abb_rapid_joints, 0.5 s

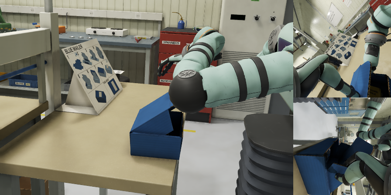R joints 22 47 -24 123 85 -49 -56, 454 -102 910, 66 32 -68, -18 94 27, 6, tips 13 28 103, 14 46 104, 4 48 104. L joints 75 35 -57 126 64 -99 93, 439 -45 1010, 23 -15 -96, -79 54 -28, 81, tips 16 11 103, 18 -88 105, 3 -89 105. Torso joints 231. Base. Camera 317 976 1255, 19 -94 -29, -98 -21 4
T_ROB_R: MoveAbsJ [22.4,46.7,-23.6,123.4,85.2,-49.4,-56.3], vmax, fine, tool0;
T_ROB_R: g_MoveTo 6.4;
T_ROB_R: Set_thumb [12.5,28.2,103.1];
T_ROB_R: Set_index [14.1,46.1,104.2];
T_ROB_R: Set_middle [4.1,48.4,104.4];
T_ROB_L: MoveAbsJ [74.5,35.2,-56.8,126.4,64.0,-99.1,93.1], vmax, fine, tool0;
T_ROB_L: g_MoveTo 80.6;
T_ROB_L: Set_thumb [16.1,11.5,103.1];
T_ROB_L: Set_index [17.6,-87.8,104.7];
T_ROB_L: Set_middle [3.5,-89.3,105.3];
Set_torso [231.2];
Set_base [0.0,0.0,0.0];

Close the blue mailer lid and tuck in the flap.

T_ROB_R: MoveAbsJ [17.5,50.8,-19.6,137.6,80.1,-52.8,-43.0], vmax, fine, tool0;
T_ROB_R: g_MoveTo 31.4;
T_ROB_R: Set_thumb [12.5,17.4,104.1];
T_ROB_R: Set_index [16.7,61.1,105.5];
T_ROB_R: Set_middle [3.1,62.4,105.6];
T_ROB_L: MoveAbsJ [74.4,35.3,-56.7,126.6,63.9,-99.1,93.2], vmax, fine, tool0;
T_ROB_L: Set_thumb [16.8,12.0,102.3];
T_ROB_L: Set_index [17.6,-89.5,104.7];
T_ROB_L: Set_middle [3.5,-89.5,105.3];
Set_torso [230.1];
Set_base [0.0,-0.1,0.0];
